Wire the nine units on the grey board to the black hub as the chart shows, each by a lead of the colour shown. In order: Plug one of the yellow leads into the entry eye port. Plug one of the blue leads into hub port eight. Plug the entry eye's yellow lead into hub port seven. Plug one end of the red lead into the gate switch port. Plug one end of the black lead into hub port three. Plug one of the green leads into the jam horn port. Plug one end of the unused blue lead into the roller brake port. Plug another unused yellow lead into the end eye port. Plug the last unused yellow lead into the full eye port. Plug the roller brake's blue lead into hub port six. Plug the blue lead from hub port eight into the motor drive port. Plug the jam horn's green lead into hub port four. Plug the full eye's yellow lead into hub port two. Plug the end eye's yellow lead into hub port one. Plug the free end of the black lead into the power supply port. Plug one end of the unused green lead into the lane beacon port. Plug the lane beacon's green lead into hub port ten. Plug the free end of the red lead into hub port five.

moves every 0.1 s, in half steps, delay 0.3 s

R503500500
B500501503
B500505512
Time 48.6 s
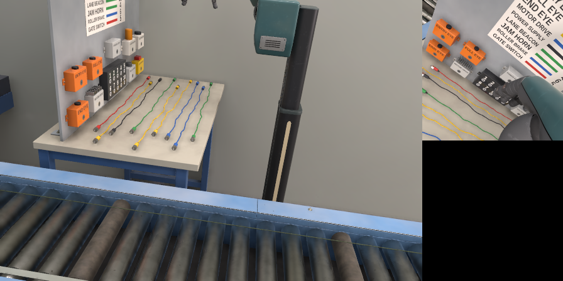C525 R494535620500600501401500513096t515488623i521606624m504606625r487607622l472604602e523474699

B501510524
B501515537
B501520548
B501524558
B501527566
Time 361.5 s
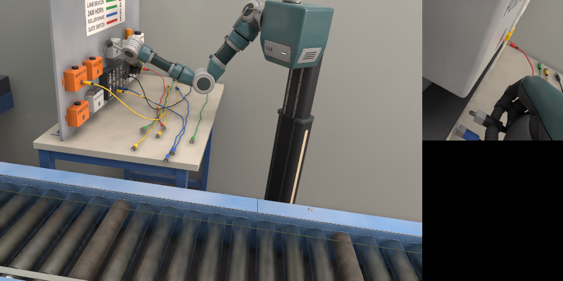C525 R415628667475596511507490599001t518536606i518558608m506546563r490543556l478542551e505615639

R503498500
hold
hold
hold
R498498499
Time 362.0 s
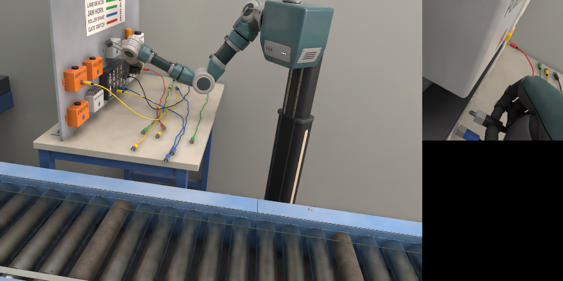C525 R415628667474596511507490599001t518536606i518558608m506546563r490543556l478542551e505615639

R493498500
R493498500
R494498501
R493498500
R491498498
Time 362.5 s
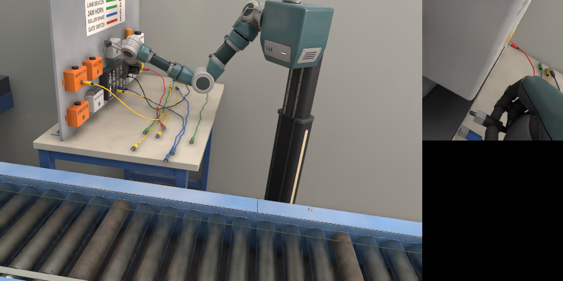C525 R414628667475596511507490599001t518536606i518559608m506546563r490543556l478542551e503614639

hold
hold
hold
hold
R496498499495500506500
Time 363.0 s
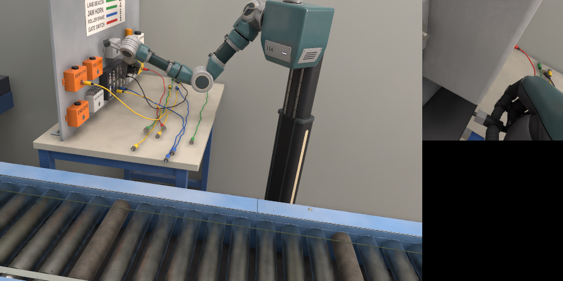C525 R413628667475596511508490599001t517537605i518559608m506546563r490543556l478542551e502613639

R496498499492500511500
R496498499487498513500t505527480i508469473
R496496499486498515500
R494496498486500515500
R496496499489500514500
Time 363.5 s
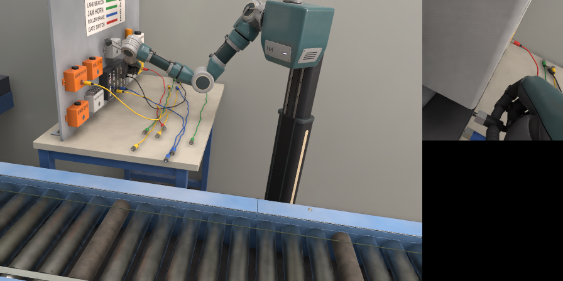C525 R413628667469595506508496600001t517537606i518559608m506546563r490543556l478542551e504614639

R494496498489500514500
R494494498489498514500
R494494498492498511500
hold
hold
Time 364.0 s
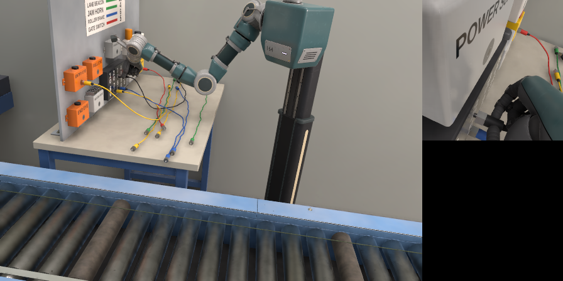C525 R412628667459591496508508599000t516538605i518560608m506546563r490543556l478542551e507616638

hold
hold
R492492497
R491490496
R487490497t507525481i509468472
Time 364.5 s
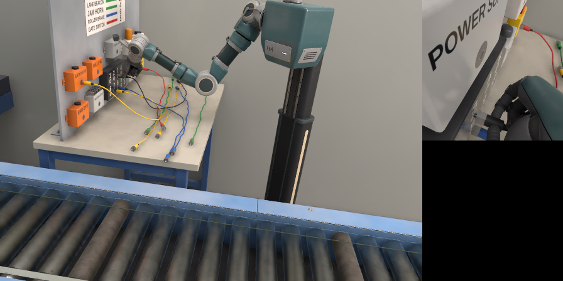C525 R412628667457590495508510599000t516538605i518560608m506546563r490543556l478542551e508617637

R487492497
R488494496
R489492494
R488492496
R487492497
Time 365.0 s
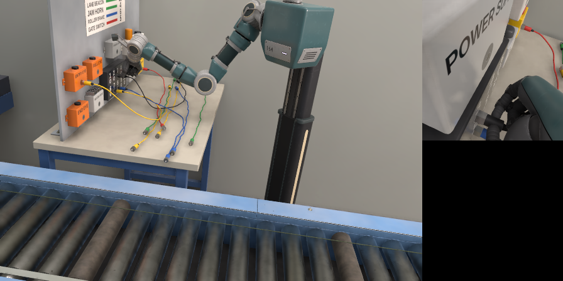C525 R411628667457590495508510599000t517538605i518561608m506546563r490543556l478542551e507616637

hold
Rt505526479i508468475
hold
hold
hold
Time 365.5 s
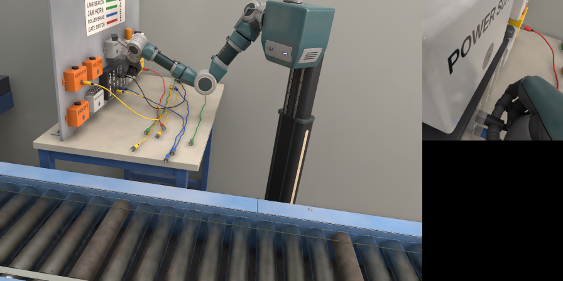C525 R411628667457590495508510599000t516538605i518561608m506546563r490543556l478542551e506616637

R496496502t505522484i507472481
R502498504t502509495i502488495
R502498504t500499500i500500501
Ri500502500
R502498501t500499500i500503500
